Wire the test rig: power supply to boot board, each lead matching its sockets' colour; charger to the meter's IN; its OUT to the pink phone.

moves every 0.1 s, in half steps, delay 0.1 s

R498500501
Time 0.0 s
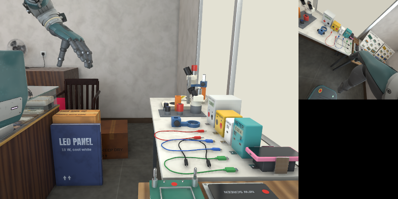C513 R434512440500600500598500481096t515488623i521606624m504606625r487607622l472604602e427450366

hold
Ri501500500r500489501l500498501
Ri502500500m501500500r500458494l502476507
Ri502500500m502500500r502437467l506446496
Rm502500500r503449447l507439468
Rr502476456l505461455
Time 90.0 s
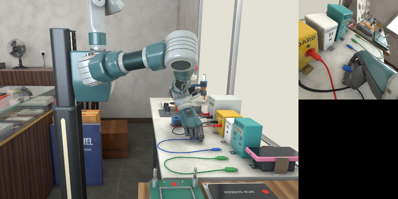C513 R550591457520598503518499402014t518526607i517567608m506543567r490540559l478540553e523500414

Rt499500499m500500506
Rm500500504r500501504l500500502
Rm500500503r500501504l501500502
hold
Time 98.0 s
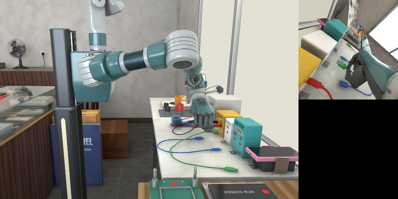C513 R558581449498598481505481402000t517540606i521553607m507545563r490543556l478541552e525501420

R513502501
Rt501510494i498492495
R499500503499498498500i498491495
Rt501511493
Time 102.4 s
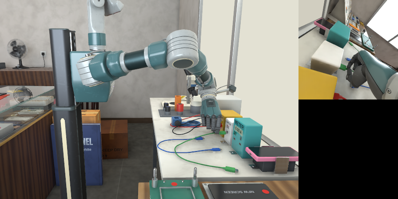C513 R565581449507599489486490401000t513541607i519553609m507544567r490542559l478540553e525499420

Rt506512493i502489493
hold
R509498500t506513492i502488492m500500499r500500499
R513498501
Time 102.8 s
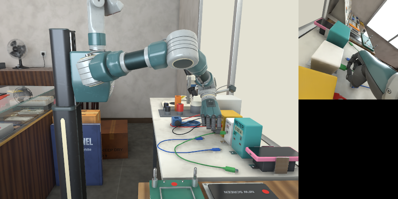C513 R565581449507599489486490401000t513542607i520553609m507544566r490542559l478540553e525500420

R516498502t507514491i502487491
R519496503t508515491m500501499l501501499
R520496502t508515490i503486490r500501499
R522496501t509516490i504485490
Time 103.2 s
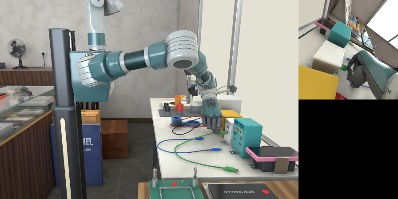C513 R566581450506599489486490401000t510542607i519553609m507545565r490542558l479541552e525500421

R522496501t509516489i503484489m500500499
Rt510517489i504484489r500500499
Rt510518488i504483488l500500499
hold
R520498500
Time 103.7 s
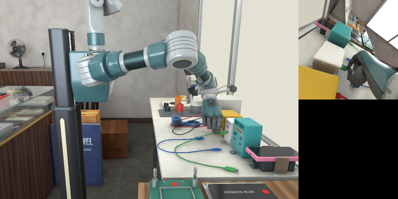C513 R566581450506599489486490401000t510543607i519553609m507545564r490542557l478541552e525500421

R511496500t510518487i504482487m500500499r500501499
R501496497t510517489i504484489
R493496499t509514491i503487491
R487498499t508511493i502490493m500500501r500499501l500500501
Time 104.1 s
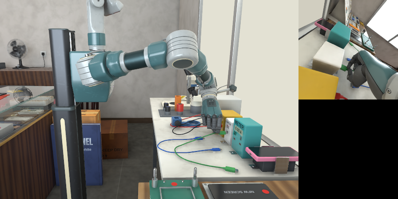C513 R566581449507599489486490401000t511542608i519551609m507545563r490543556l478541551e525499420

R481496502t507508496i501493496m499500503r500499502l501500502
R479496503t507506496i501495497m499499504r500499503l501499503
R486496502t506505498m500499504r500499503l501499503
Rt506506497i501495496
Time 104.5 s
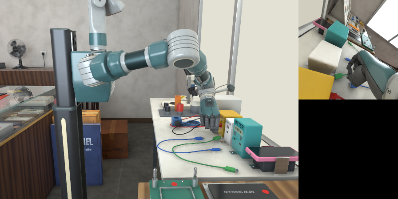C513 R563581449508599489486490401000t512544606i519550608m506544566r490542559l479541554e524499419

Rt506499500i500501500m500500502r500499502
R498500501m500500503r500499503l500499502
R498498501t506500500m500500504r500499504l500499503
Rt505507497i501495497r500500502
